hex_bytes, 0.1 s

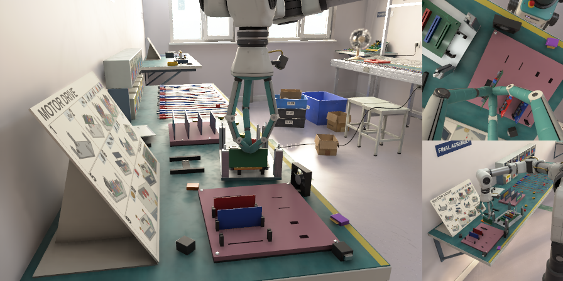R 77 235 651, -1 100 -2, 7 -2 -100, 0, tips 0 -7 197, 3 3 199, -3 3 198. Base. Camera 361, 0 32 95, 100 1 0

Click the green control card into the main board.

82D7237F18127F4821B9D800800800800800800800800800800800800
